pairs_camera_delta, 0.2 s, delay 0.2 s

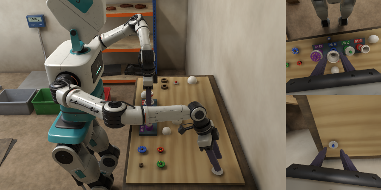R 307 274 1104, 42 83 38, 29 -52 80, 57. L 32 40 1385, 4 85 53, 4 -53 85, 53. Base. Camera 900, -4 -85 -53

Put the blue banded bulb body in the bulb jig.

R: position x=+4 y=+5 z=-2 rotation rx=-0.1 ry=+0.8 rz=-0.4 | L: position x=+0 y=+7 z=+4 rotation rx=-0.1 ry=+0.0 rz=-0.1 grip=-4 | base forward=+0 left=+0 turn_left=+0.0
